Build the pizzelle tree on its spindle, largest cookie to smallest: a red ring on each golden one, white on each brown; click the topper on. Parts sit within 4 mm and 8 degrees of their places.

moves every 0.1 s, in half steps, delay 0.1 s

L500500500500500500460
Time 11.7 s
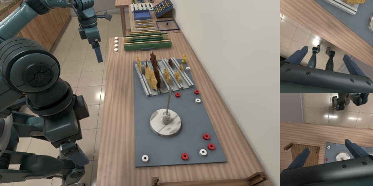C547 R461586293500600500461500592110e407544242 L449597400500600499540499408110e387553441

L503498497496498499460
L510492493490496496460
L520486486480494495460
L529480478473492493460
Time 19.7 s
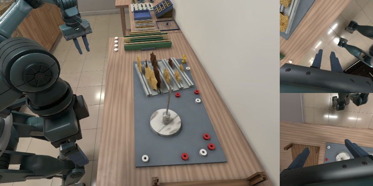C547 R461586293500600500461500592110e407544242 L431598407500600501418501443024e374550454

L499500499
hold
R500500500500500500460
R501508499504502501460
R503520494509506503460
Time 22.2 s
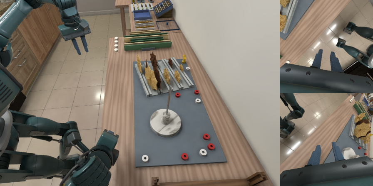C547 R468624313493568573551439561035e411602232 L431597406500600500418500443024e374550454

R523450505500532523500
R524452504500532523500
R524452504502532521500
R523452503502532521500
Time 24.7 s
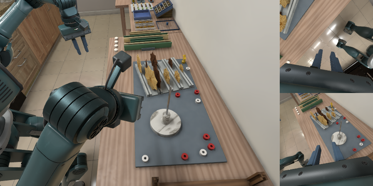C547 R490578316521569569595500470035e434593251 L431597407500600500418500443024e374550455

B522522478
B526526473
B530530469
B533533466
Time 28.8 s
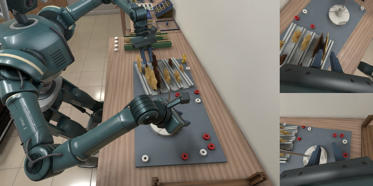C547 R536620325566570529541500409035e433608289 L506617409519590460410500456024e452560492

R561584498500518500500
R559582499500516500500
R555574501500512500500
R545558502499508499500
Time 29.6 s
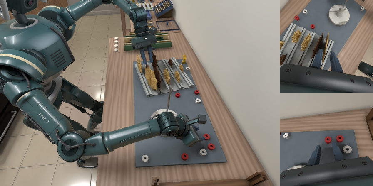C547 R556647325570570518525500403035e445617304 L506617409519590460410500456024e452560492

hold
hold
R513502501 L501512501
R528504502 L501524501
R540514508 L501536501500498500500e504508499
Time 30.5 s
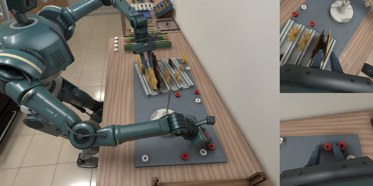C547 R565652327569570518525500403035e452615313 L507626410519590461410500456024e454563492

Le501500499
hold
hold
hold
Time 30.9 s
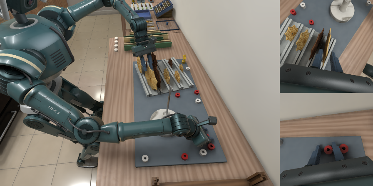C547 R567654327570570518524500403035e454615316 L506628410519590461410500456024e454563492

R500504500
R500508500
R500512500
R500512500
R499516499
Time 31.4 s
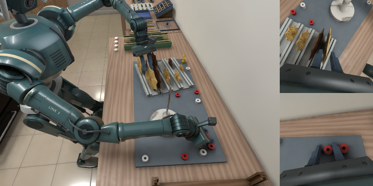C547 R567654327570569518524500403035e454615316 L506628410519590461410500456024e454563492

R499500499
hold
hold
hold
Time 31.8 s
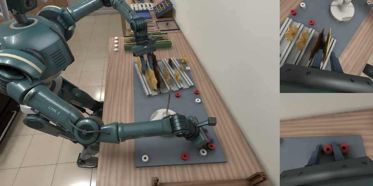C547 R567654327570569518524500403035e454615316 L506628410519590461410500456024e454563492

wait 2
R494498497 L496490507
R490496496500500500487 L492480514500500500482
L493482513
hold
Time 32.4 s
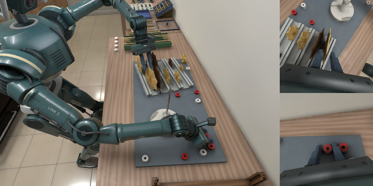C547 R566654327570570518524500403032e453615315 L506626411520590461410500456020e453563493

hold
R500502500500500500497
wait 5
R501504499
hold
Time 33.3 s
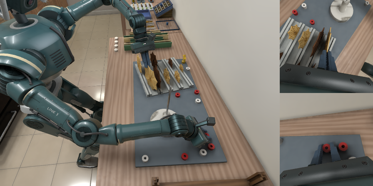C547 R566654327570569518524500403023e452616314 L505625412519590461410500456004e452562494

R501504499500500500500
hold
R499502499 L500498500
R487492496 L500484500
R473478493 L500462497
R459452491500496500500 L498432493500502497500
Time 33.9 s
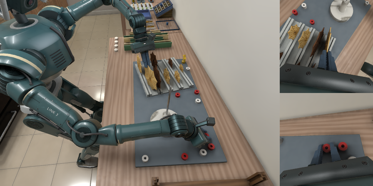C547 R565654326570570518524500403023e451616313 L505624412519590461410500456004e452562494

R445436491500490500500 L498410484500502492500e487458490
R438424492500484500500 L498404467503504483500e486446478
R435420498500478500500 L496408449504508476500e487444465
R436414499500474500500 L495418436505512469500
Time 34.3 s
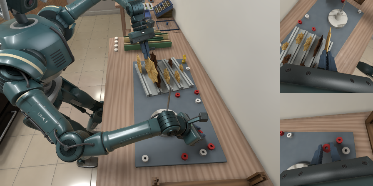C547 R554641325569569521530499405023e443615301 L505608408524589461410506457004e450554492

R435412501501472501500 L496428432504512465500
R435412501501472501500 L496438429504512465500
R435414501500472500500 L498446434504512465500
R436412502500474500500 L501454436505512463500e484460454
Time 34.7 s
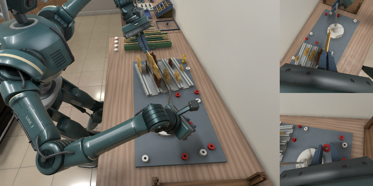C547 R539622325562570535549500413023e435607290 L504591393543581461411531466004e447543480

R435410501500474500500 L501462442505512463500
R435412501501474499500 L502470446504512465500
R436414499501476501500 L505476449504512465500
R436414499501476501500 L508480452504510465500
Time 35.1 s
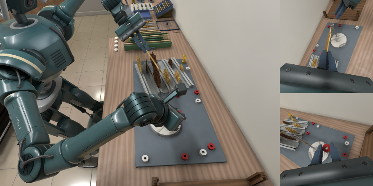C547 R527606325557569545562499422023e431602286 L505584382558570459419552474004e445537474

R436412499500478500500 L508486455504510465500
R438416501500478500500 L508492460504512465500e490486465
R443424501500480500500 L509498465504512465500e492490468
R456442499500486500500 L511502466504512465500
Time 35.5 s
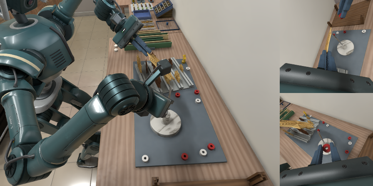C547 R513588325548570553574500433023e430596283 L507580372571555456433572482004e443534466

R470460499500490500500 L511506466504512465500
R486480500 L511508469505512466500
L511506469505512463500
L511506469505512463500
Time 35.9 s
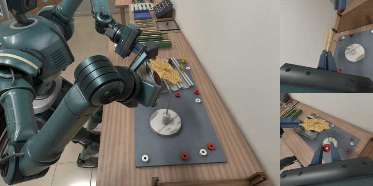C547 R506579325544570557579499439023e430593283 L509581365579537451452587490004e444536460

L511508469504512465500e521532478
L511506469504512465500
L509508467505512463500
L511516469504510465500
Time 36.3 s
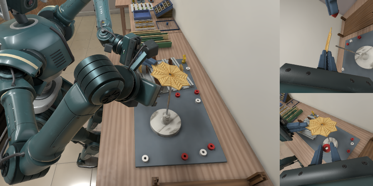C547 R506579325544569557579500439023e430593283 L511583358581518445476597496004e449543456

L508526472504510467500
L504532479503508477500e520542483
L501534487501504487500e513530487
L500522494e507518493
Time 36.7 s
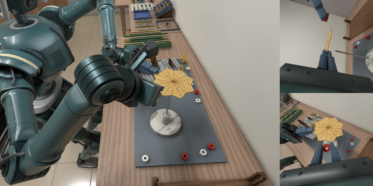C547 R507579325544569557579500439023e430593283 L513587353579502439498600500004e454553451

L500510500e503506497
hold
hold
hold
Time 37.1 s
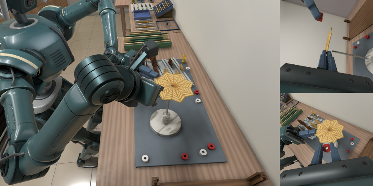C547 R506579325544569557579500439023e430593283 L513590352579500439500600500004e455555450

hold
hold
R500498500
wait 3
L500500503
L500504506
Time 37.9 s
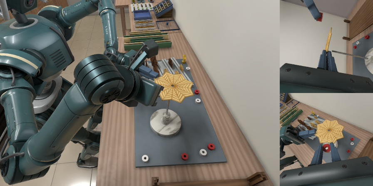C547 R506578325544569557579500439023e430593283 L513590352579500439500600500004e455555450

L502506507
L500508508
L502506510
L502506510
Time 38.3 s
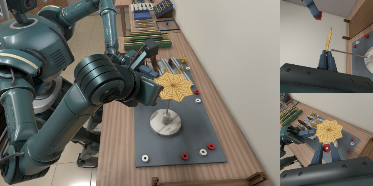C547 R506578325544569557579500439023e430593283 L513592353579500439500600500004e455555451

L502506510
L500508508
L500508508
L500506508
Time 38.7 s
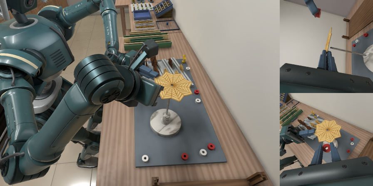C547 R506578325544569557579500439023e430593283 L513593355579500439500600500004e456556453

L502506507
L502508507
L500510506
L501510504
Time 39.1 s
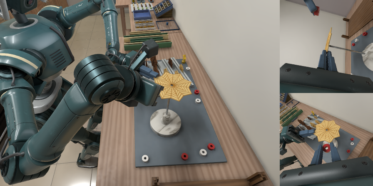C547 R506578325544569557579500439023e430593283 L513595357579500439500600500004e456557454

L501510501
L500510500
L500512500
L500512500e501506496
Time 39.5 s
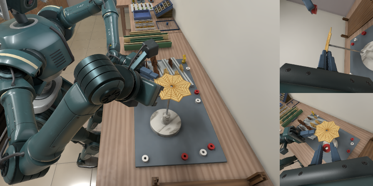C547 R506578325544569557579500439023e430593283 L513597358579500439500600500004e457559455

L500510500e500502497
Le500500497
L500500500
hold
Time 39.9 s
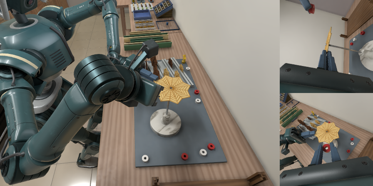C547 R506578325544569557579500439023e430593283 L513599357579500439500600500004e457559454

hold
L500514500
L500532500
L500554500e510536490
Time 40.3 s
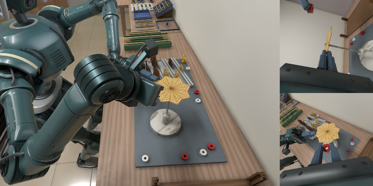C547 R506578325544569557579500439023e430593283 L513601357579500439500600500004e458560454

L500568500e515558496
L500578500e518578501
L501582501
L500582500e510582501
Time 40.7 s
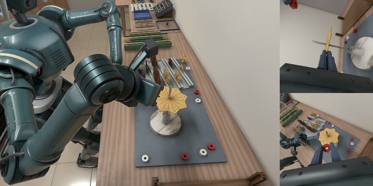C547 R506578325544569557579500439023e430592283 L513615358579500439500600500004e461572453

L501578499e507582501
L501572501e501574501
L501562501e499570501
L500548500e497556500
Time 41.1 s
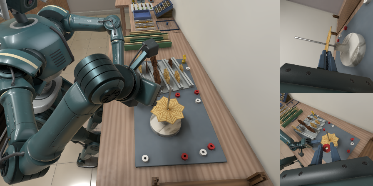C547 R506578325544569557579500439023e430592283 L513631358579500439500600500004e462588454

L500532500
L500512500
L500506500
hold
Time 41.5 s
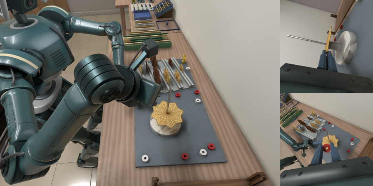C547 R506578325544569557579500439023e430593283 L513637358579500439500600500004e461596454

hold
R509506511 L500500500499500499507
R519512524 L499498501
R534522539 L490500507
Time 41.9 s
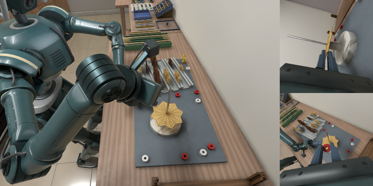C547 R508579327544569557579500439023e430593284 L513637358579500439500600500010e461596454

R545528549 L482500516
R552532553 L476500519
R550532549 L478500517
R536532532 L486500512
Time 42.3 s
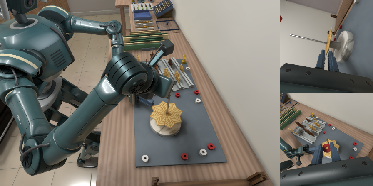C547 R517585337544570557579500439023e437595289 L509637361579500439500600500011e462596457

R517530514
R504520504
hold
R500500500
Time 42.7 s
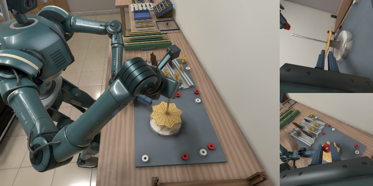C547 R521590340544570557579500439023e440597291 L508637362579500439500600500011e462596458

hold
hold
R501500504
R504502507
R506504508
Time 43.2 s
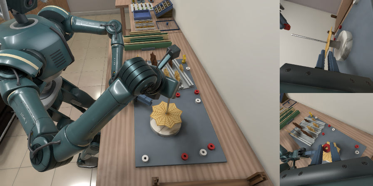C547 R521590340544569557579500439023e440597291 L508637362579500439500600500011e462596458

R506504508
R504502510
R504502510
R504504510
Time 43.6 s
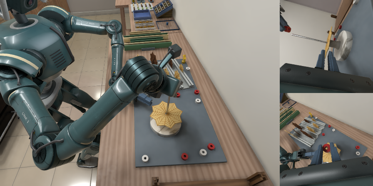C547 R522591342544570557579500439023e441598292 L508637362579500439500600500011e462596458

R506504508
R506504508
R506502508
R504504510
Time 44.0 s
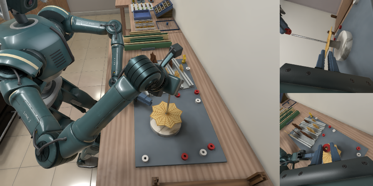C547 R523592344544570557579500439023e442598293 L508637362579500439500600500011e462596458

R503504508
R504506507
R503508506
R501510504
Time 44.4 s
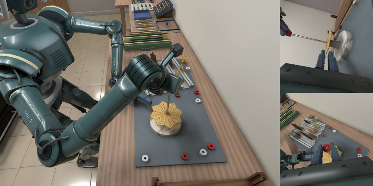C547 R524593346544570557579500439023e443598294 L508637362579500439500600500011e462596458

R500512500
R500512500
R500510500
hold
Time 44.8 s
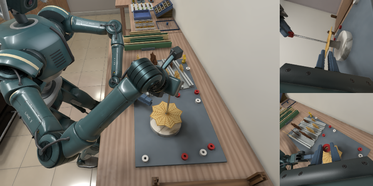C547 R524595346544570557579500439023e442599294 L508637362579500439500600500011e462596458

hold
hold
R500516500
R500532500
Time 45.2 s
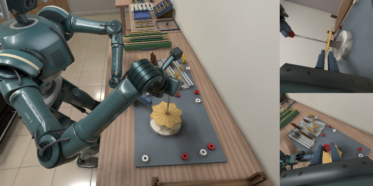C547 R524596346544569557579500439023e442600294 L508637362579500439500600500011e462596458

R500554500
R499568499
R499580499
R500582500
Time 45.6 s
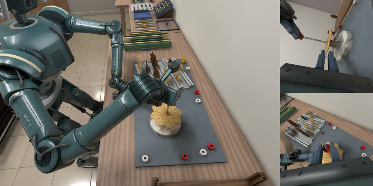C547 R524608346544570557579500439023e439604292 L508637362579500439500600500011e462596458

R500582500
R500580500
R500572500
R500564500
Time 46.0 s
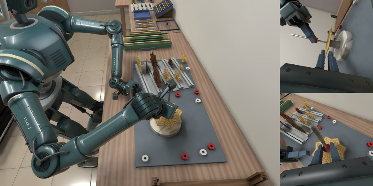C547 R524625346544570557579500439023e434611291 L508637362579500439500600500011e462596458

R500546500
R500532500
R500514500
hold
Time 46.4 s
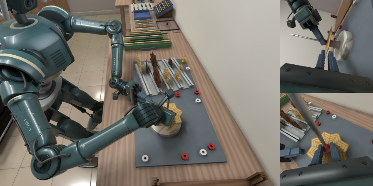C547 R524634346544570557579499439023e432614291 L508637362579500439500600500011e462596458

hold
R500500500
hold
R500500500501500501512 L500498503501498504514
L503494508502496510500
R494494494501500499500 L507490518503494517500
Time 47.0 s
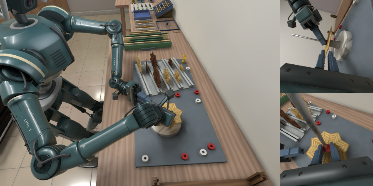C547 R524634346544570557579500439025e432614291 L508637362579501439499600500013e462595458

R484486479 L510486527503490525500e504458518
R478474459500506500500 L512482534506488531500
R482466441500514500500 L510482535506486534500
R502468441500522500500 L512482537506486534500
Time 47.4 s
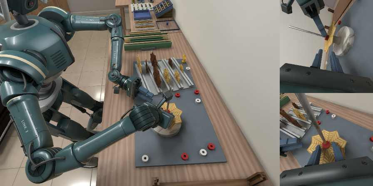C547 R522631341545569556578500438035e429613288 L510634367582516445482598502025e463588462

R530482454500530500500 L512484537506486534500
R553496468499538501500 L513482538508486535500
R562506477499540501500 L510482538508486535500
R560510472500540500500 L508482538508486535500
